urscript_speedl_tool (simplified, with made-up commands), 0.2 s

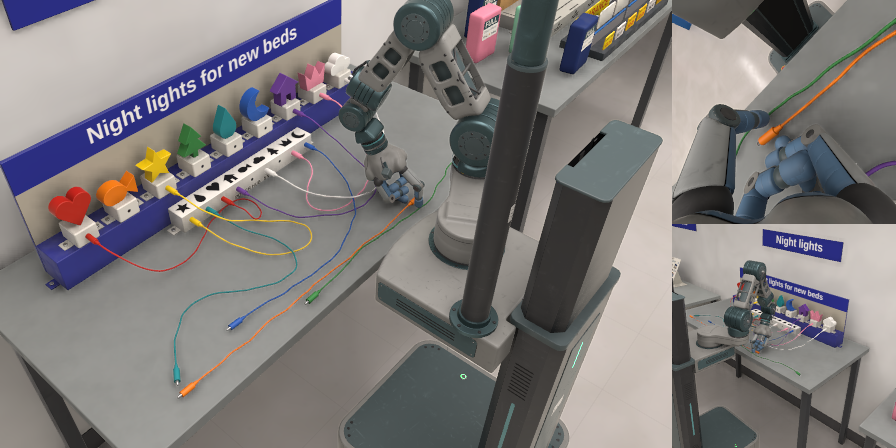R 166 1053 1242, 46 87 -18, -67 47 57, 18, tips 0 -39 157, -16 0 127, 0 -2 144, 22 0 96. Base. Camera 1056, 0 67 74, 100 0 0

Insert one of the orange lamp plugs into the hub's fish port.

speedl(in_tool([0.000, 0.000, 0.000, 0.00, 0.00, 0.00]), a=5)
rq_move(255)
set_thumb([0.000, 0.065, 0.005])
set_index([0.000, 0.000, 0.000])
set_middle([0.000, 0.000, 0.000])
set_ring([0.000, 0.000, 0.000])
set_base([0.000, 0.000, 0.00])
